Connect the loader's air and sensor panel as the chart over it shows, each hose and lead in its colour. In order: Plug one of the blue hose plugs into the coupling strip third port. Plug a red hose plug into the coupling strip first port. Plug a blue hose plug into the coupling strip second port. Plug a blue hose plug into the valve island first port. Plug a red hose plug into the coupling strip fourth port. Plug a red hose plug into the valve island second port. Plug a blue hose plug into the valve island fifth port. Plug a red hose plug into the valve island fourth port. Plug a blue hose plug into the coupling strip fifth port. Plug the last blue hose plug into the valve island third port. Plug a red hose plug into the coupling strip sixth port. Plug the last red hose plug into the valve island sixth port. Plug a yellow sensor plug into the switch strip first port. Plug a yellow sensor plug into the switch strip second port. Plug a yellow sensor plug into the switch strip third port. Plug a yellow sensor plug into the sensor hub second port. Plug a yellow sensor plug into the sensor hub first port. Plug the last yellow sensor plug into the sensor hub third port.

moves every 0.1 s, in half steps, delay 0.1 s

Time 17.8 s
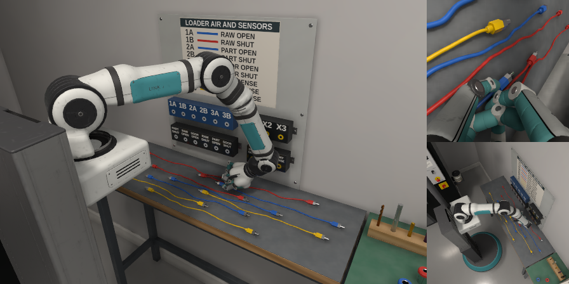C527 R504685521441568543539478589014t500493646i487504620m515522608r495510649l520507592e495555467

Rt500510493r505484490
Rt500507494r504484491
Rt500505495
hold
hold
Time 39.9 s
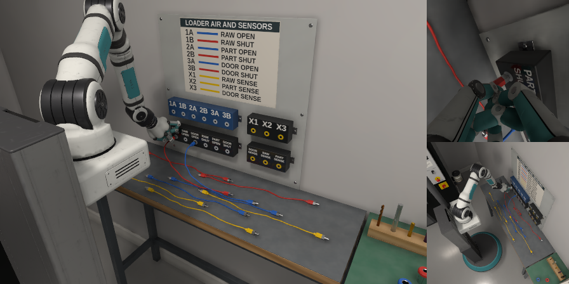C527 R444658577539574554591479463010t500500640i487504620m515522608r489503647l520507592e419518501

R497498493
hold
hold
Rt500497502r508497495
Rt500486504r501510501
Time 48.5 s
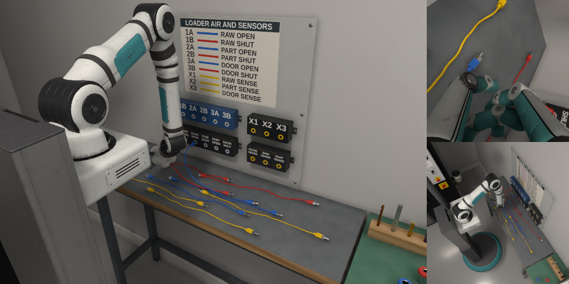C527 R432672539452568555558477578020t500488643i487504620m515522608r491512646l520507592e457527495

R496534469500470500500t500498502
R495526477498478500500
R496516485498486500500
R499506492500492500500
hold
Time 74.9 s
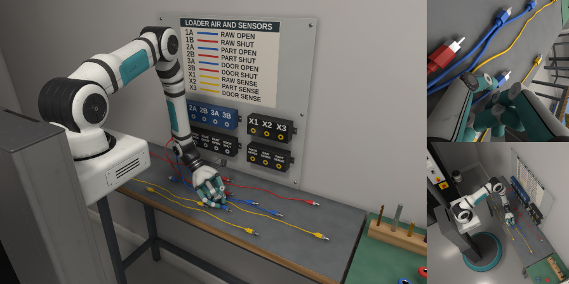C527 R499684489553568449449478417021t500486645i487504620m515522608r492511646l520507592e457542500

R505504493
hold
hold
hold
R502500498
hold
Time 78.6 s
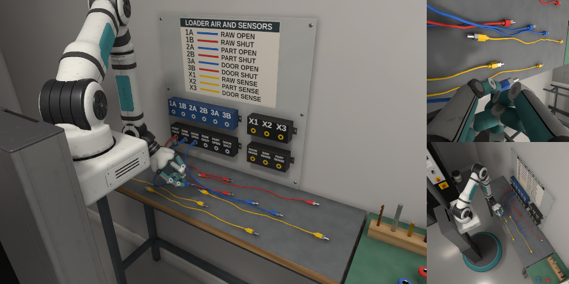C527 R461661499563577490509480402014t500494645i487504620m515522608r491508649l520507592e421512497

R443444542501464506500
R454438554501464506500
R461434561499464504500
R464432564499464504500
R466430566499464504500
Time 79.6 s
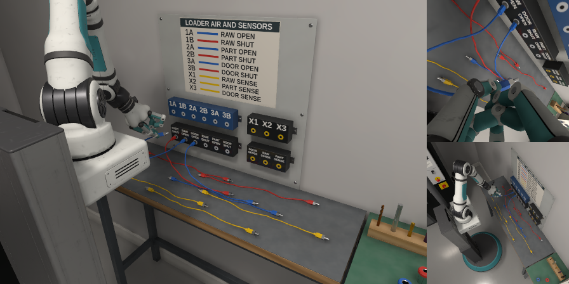C527 R436625537548582532574482435013t500494645i487504620m515522608r491508649l520507592e413484469

R484468583502462500500
R495486590502462498500
R504498594505466497500
R512506587505470497500
R517512575504476499500
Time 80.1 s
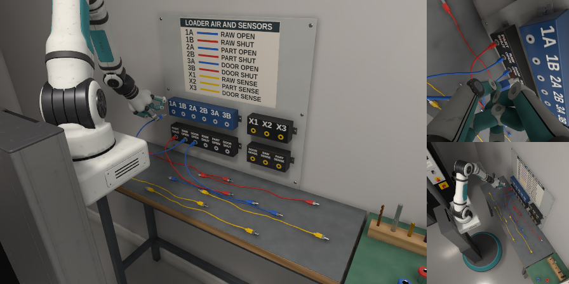C527 R435623560538580546589481459013t500494645i487504620m515522608r491508649l520507592e415488475

R524516560504486501500
R526516544
R520514529
R514508516
R507502505
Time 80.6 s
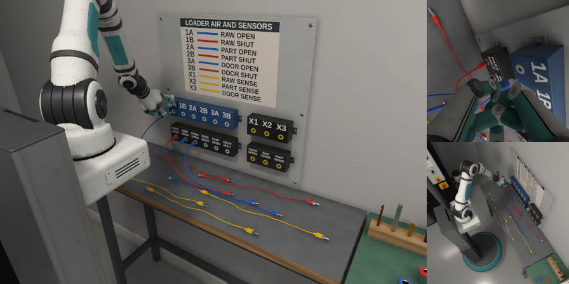C527 R440627573535580549592481465013t500494645i487504620m515522608r491508649l520507592e419494482

R502498498
hold
hold
R504498499496486501500
R506496499491474505500
R508496499489472506500
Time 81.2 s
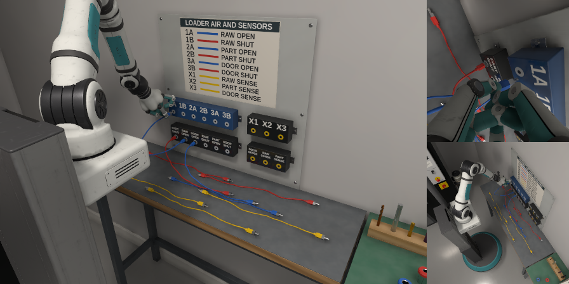C527 R441627573531581550594481472013t500494645i487504620m515522608r491508649l520507592e421493482

R508496499491474507500
R504496501495482503500
hold
hold
R501498496
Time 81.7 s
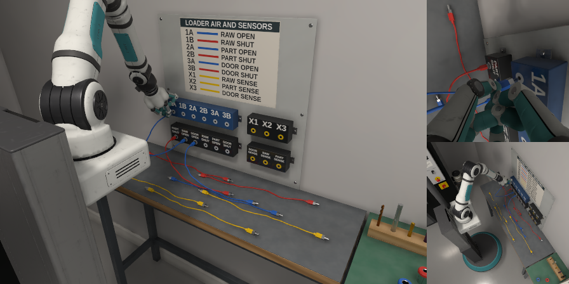C527 R441627574521585549598483488013t500494645i487504620m515522608r491508649l520507592e424493481

hold
hold
hold
R500498498
R502496498
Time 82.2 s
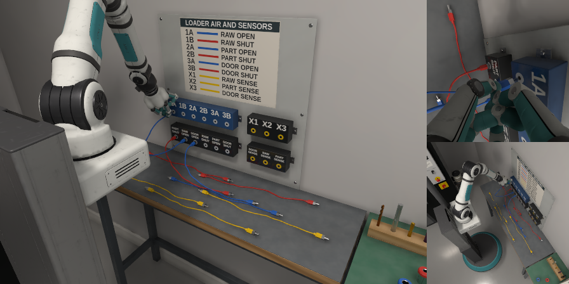C527 R442627574521585549598483488013t500494645i487504620m515522608r491508649l520507592e424493481

R502496500
R504498501
R504498501498500502500
R504498501
R504498501500500500500
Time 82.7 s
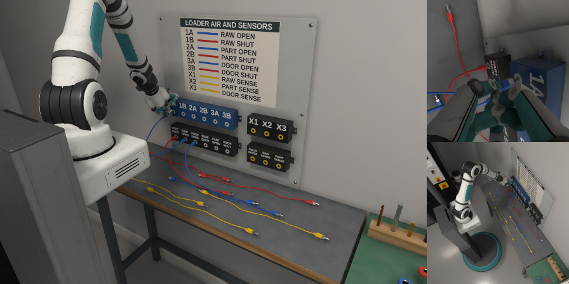C527 R442627575520585548598484488013t500494645i487504620m515522608r491508649l520507592e424493481

R502498500
hold
R502498498
hold
hold
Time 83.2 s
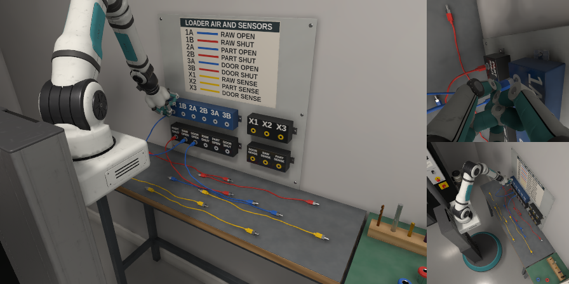C527 R443627575520585548598484488014t500494645i487504620m515522608r491507649l520507592e424494481

R503498496505506497500
R501498496509510495500
R500498498513510496500t500501500
R501498496513512494500t500503497r506485491
R501498496513512494500t500505495r506485491
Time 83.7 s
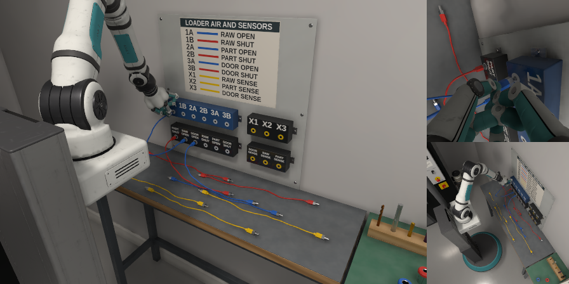C527 R443627575527580553596481479013t500491647i487504620m515522608r492503647l520507592e422494482

Rt500507495r504487492
Rt500511493
R502498498t500514490r505486491
hold
hold
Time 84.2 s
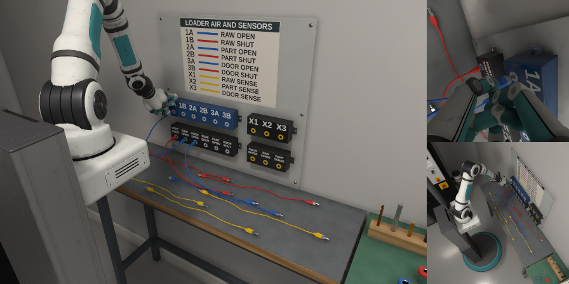C527 R443627575530578555595481476014t500491646i487503620m515522608r492503647l520507592e422494482

Rt500510494
Rt500511493
Rt500513492
R505496497t500514491r505485490
R505494497t500515490
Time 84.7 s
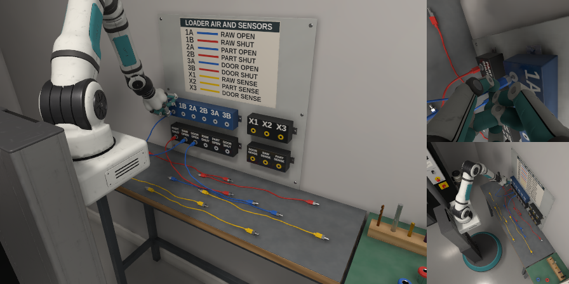C527 R443627575530578555595481476014t500491646i487503620m515522608r492503647l520507592e422494482

R505494497t500516490r505484490
R505496497
hold
hold
hold
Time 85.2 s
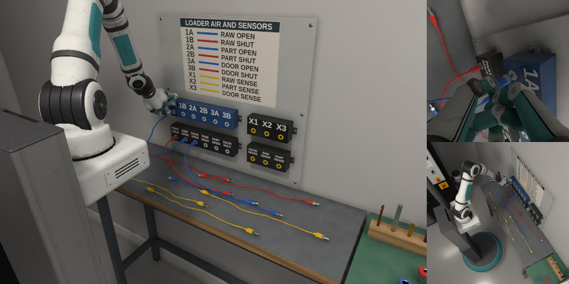C527 R443626575530578555595481476013t500492646i487503620m515522608r491504648l520507592e422494482

R509496507
R516496514
R519496519
R514500516t500497502
R508500511
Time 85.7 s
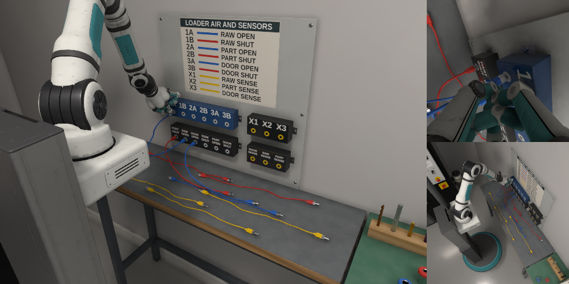C527 R446626578530578555595481476011t500502640i486502619m515522608r488500647l520507592e423495483

R503498505
Rt500495504r508488491
Rt500496503r507487490
R500498498r507486490
Rr506486490
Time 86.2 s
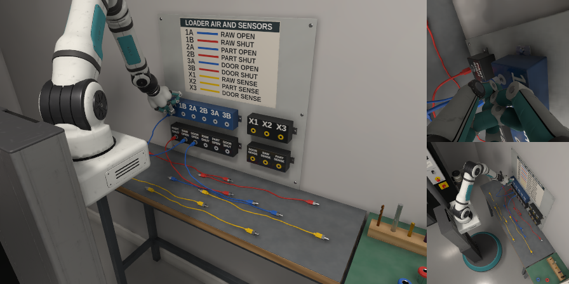C527 R447626579530578555595480476012t500497643i485501619m515522608r488498646l520507592e424495483

Rr506486490
hold
Rr506485489
R497498493
R488498482r505485489
R481498475
R487498480
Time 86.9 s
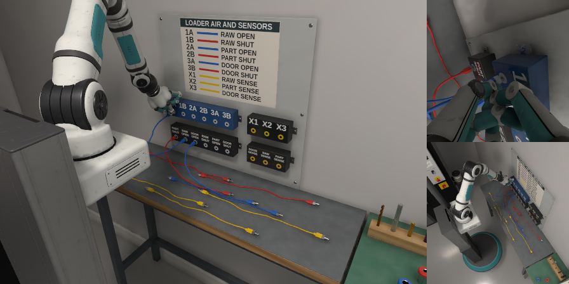C527 R445626577530578555595480476013t500496644i485500618m515522608r487496645l520507592e423494482

R495498491
hold
hold
Rr506494495
Rt500485503r506514502
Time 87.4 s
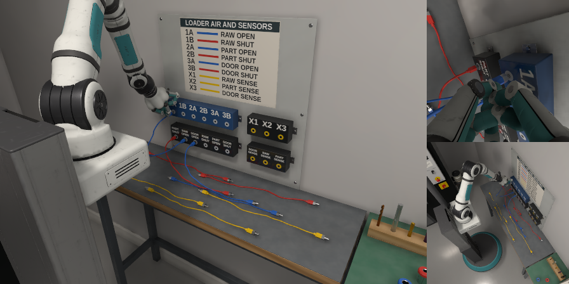C527 R444626576530578555595481476014t500496644i485500618m515522608r487495644l520507592e422494482

hold
Rt500486502i500504500r504513502
Rt500497498r498509501
Rt500502497r496507501
Rt500502498
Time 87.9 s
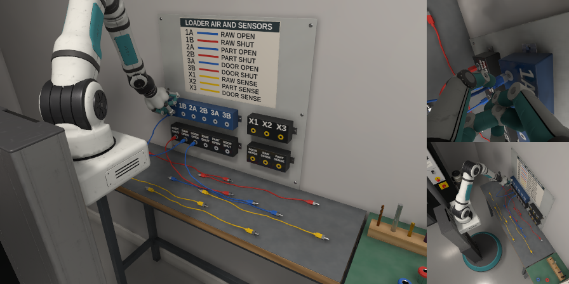C527 R444626576530578555595481476024t500482645i486503620m515522608r492511646l520507592e422494482

Rt500501500
Rt500499501
hold
Rt500499501
Rt500499501
R501500496
R499506496507506495500
R494510497516510490500
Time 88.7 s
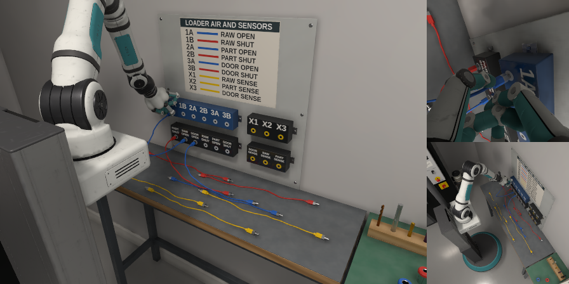C527 R444626576532577556594480474027t500482645i486504620m515522608r489515647l520507592e422495483

R490512499518510488500
R492510499518510490500
R496506497511508494500
hold
R501498496502500500500
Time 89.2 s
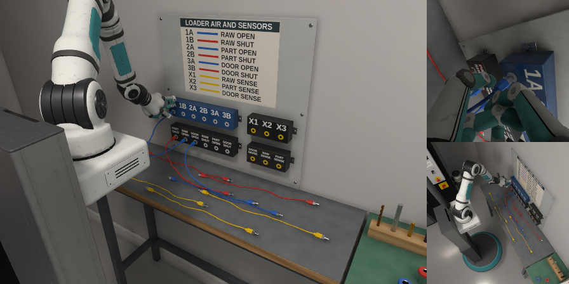C527 R443629577542567561590477464027t500482646i486504620m515522608r489515647l520507592e418498487

hold
hold
Rt500509500r505494500
Rt500512500
Rr505493499
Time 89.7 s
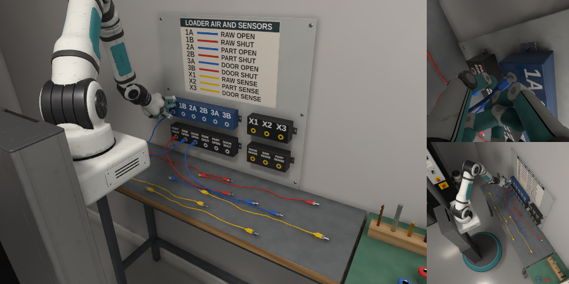C527 R443629576541567562591477464019t500489646i486504620m515522608r492512647l520507592e418498487

Rr505492498
Rt500510496
Rt500515490r505491497
R502498498t500514491r506490495
Rt500511492
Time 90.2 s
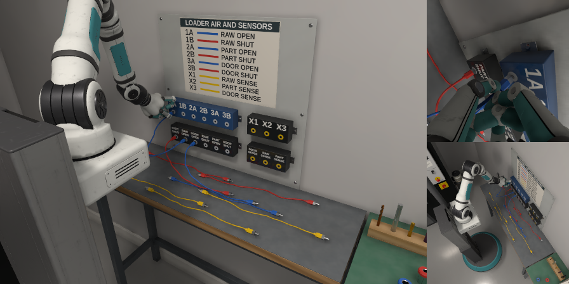C527 R443629576541567562591477465015t500495645i486504620m515522608r492512650l520507592e418498486

Rt500509493
Rt500507494
hold
hold
R507492505
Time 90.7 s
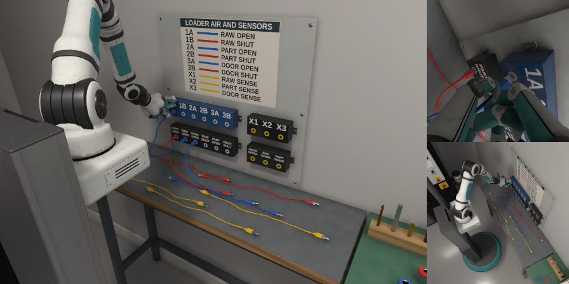C527 R443629576541567562591477464016t500493645i486504620m515522608r492511650l520507592e418498486

R512488512
R517488519
R519492523t500506496
R519494523t500505496
R517496521
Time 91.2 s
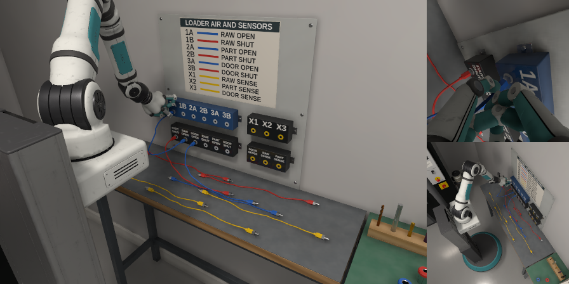C527 R444628578540568561591477465017t500492645i486504620m515522608r489509649l520507592e419498487

Rt500508495
R512496514t500511493
R507496505t500514491
R503496496
R503496496
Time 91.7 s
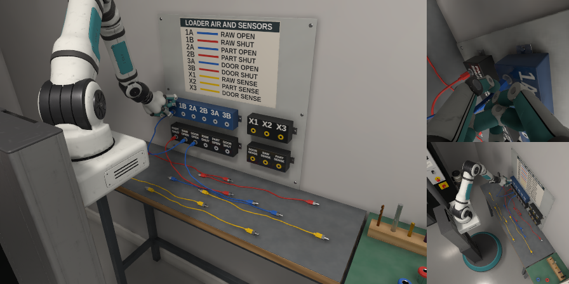C527 R444628578541568561591477465016t500492644i486504620m515522608r490509649l520507592e419498486

hold
hold
hold
Rt500498500r503500498
Rt500486503r499509501
Rt500486502r501511500
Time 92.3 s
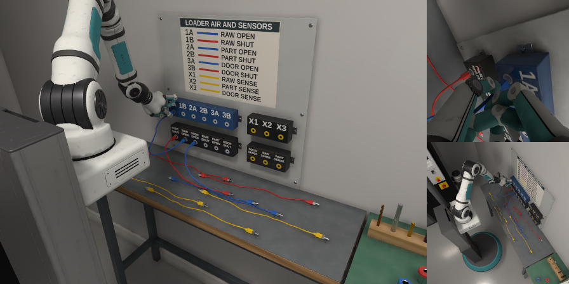C527 R444628578541567562591477465017t500491644i486504620m515522608r490510649l520507592e419498486

Rt500486502r502511500
Rt500500498r501500498
Rt500506498r500494497
Rt500508498r500492498
R501498496t500505500
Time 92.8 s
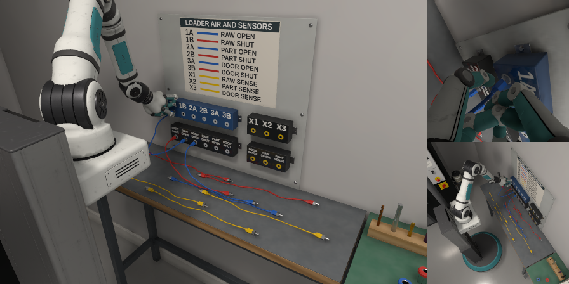C527 R444628578541567562591477464025t500483645i486504620m515522608r491516647l520507592e419498486

Rt500502501
Rt500500501r501497499
Rr501495498
Rr501494498
Rr501494498
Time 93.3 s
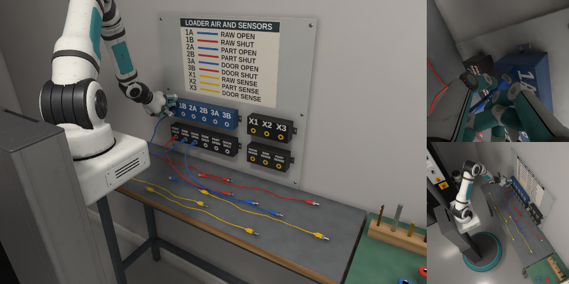C527 R444628578541567562591477464021t500485645i486504620m515522608r492511647l520507592e419498486

Rr501496498
Rr501497498
R498498498r502499498
Rr502501499
Rr502502499
